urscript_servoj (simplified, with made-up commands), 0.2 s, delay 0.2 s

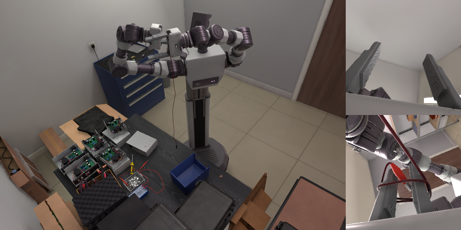R joints 144 69 -71 103 -47 54 40, 336 -195 1632, 28 94 -18, -14 -15 -98, 21. L joints 136 -8 -91 56 -5 21 50, 468 -349 1678, 14 -99 0, 10 1 99, 75. Torso joints 821. Camera 1339 -362 2102, -73 7 -68, 18 98 -9
right: servoj([2.5213, 1.2071, -1.2441, 1.7901, -0.8145, 0.9346, 0.6930])
right: rq_move(203)
left: servoj([2.3768, -0.1312, -1.5856, 0.9791, -0.0954, 0.3613, 0.8730])
left: rq_move(72)
set_torso([0.821])

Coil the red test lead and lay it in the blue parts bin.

right: servoj([2.6936, 1.1409, -1.4197, 1.7147, -1.1790, 0.9569, 0.4055])
right: rq_move(202)
left: servoj([2.5850, -0.0956, -1.7434, 1.1074, -0.1421, 0.1841, 0.7614])
set_torso([0.820])
